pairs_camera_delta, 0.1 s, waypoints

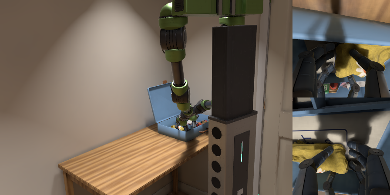R 333 261 2042, -21 97 15, 71 25 -66, 33, tips 0 -27 147, 12 22 146, -12 25 147. L 278 277 1986, 12 87 48, -75 -24 62, 34, tips 0 28 146, 12 -23 146, -12 -24 147. Base. Camera 782, -5 -97 -24

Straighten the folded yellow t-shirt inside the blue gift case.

R: position x=-2 y=+0 z=+3 rotation rx=+0.8 ry=+0.3 rz=+0.8 grip=-6 thumb thumb_x=+0 thumb_y=+5 thumb_z=-2 index index_x=+0 index_y=-1 index_z=+0 middle middle_x=+0 middle_y=-3 middle_z=-1 | L: position x=-2 y=+0 z=+2 rotation rx=+0.7 ry=-0.7 rz=+0.6 grip=-18 thumb thumb_x=+0 thumb_y=-15 thumb_z=-4 index index_x=+0 index_y=+9 index_z=-2 middle middle_x=+0 middle_y=+9 middle_z=-2 | base forward=-1 left=+0 turn_left=+0.0
